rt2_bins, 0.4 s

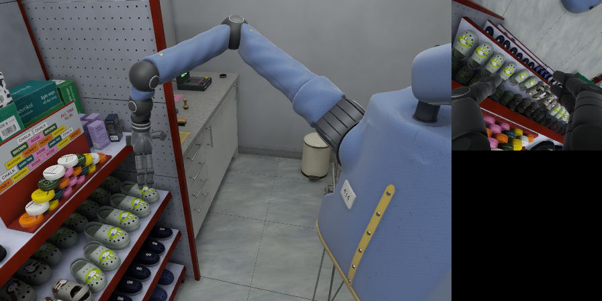R 689 -473 1163, 17 3 -99, -19 98 0, 100, tips 0 -62 176, 15 60 178, -15 60 178. Base. Camera 534 464 1803, -13 -84 -53, -98 19 -5

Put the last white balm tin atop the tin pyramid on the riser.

0 110 127 115 128 127 128 88 128 128 128 128 128 128 128 128 128 128 128 128
